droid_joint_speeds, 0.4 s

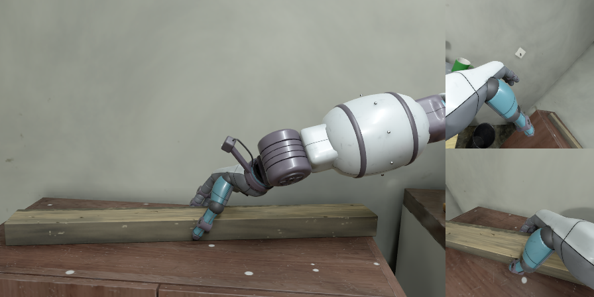R joints -45 70 60 113 25 -53 126, 540 -781 31, 58 0 -82, 10 -99 6, 78, tips 22 10 154, 30 108 155, 6 108 154. L joints 72 13 -10 97 69 -63 38, 846 1 264, -6 -95 -30, -98 11 -17, 119, tips 21 13 152, 30 -130 154, 6 -130 154. Torso joints 356. Camera 517 135 374, -3 -98 -20, -100 2 2

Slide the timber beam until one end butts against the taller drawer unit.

[0.01, -0.04, 0.00, 0.01, -0.01, -0.04, 0.02, 0.47, 0.000, 0.000, 0.000, 0.000, 0.000, 0.000, 0.000, 0.000, 0.000, 0.00, 0.00, 0.00, 0.01, 0.00, 0.00, 0.00, 0.00, 0.000, 0.000, 0.000, 0.000, 0.000, 0.000, 0.000, 0.000, 0.000, 0.000]
